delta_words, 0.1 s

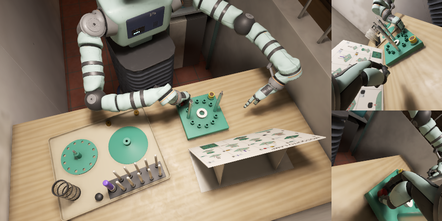R 72 955 538, 0 100 0, 87 0 49, 10, tips 12 27 103, 17 51 104, 5 47 105. L 397 900 513, 0 100 0, 80 0 60, 0, tips 28 -66 79, 24 -90 104, 5 -34 54. Base. Camera 1000, 0 89 46, 100 1 0

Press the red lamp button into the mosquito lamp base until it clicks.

R left 1 up 1 away 1 tipaway 0 close 9t503528487i500486494m499486492 L right 0t500500500i500496498m500500500 B500500500
